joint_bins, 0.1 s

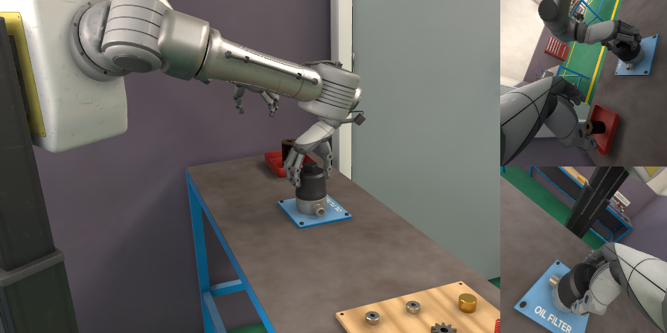R joints 58 37 -61 72 103 -97 -110, 604 -196 100, 0 -1 -100, -90 44 -1, 75, tips 11 7 134, 25 97 135, 7 99 135, -12 93 131. L joints 106 41 -137 102 -2 -18 98, 678 66 232, 34 18 -92, -47 88 0, 79, tips 11 -3 134, 25 -99 135, 7 -99 136, -11 -99 131. Torso joints 797. Base. Camera -409 -979 624, 66 66 -35, 69 -72 -6

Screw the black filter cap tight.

120 138 133 143 128 153 165 147 128 128 128 128 128 128 128 128 128 128 128 128 128 128 128 128 128 128 128 196 128 128 128 128 128 128 128 128 128 128 128 128 127 128 128 128
